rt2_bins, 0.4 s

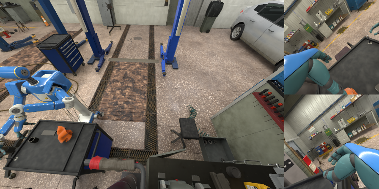R 744 -101 1162, 26 94 -21, 97 -25 5, 31, tips 15 24 124, 21 70 125, 4 70 125. L 546 257 1407, 0 0 -100, -100 0 0, 96, tips 15 12 123, 21 -106 124, 4 -106 125. Base. Camera 740 1269 2273, -60 -3 -80, -6 100 1

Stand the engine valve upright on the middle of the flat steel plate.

0 134 151 122 128 128 128 204 128 130 128 128 126 128 128 126 128 128 128 128 128 128 128 0 128 128 128 128 128 128 128 128 128 128 128 128
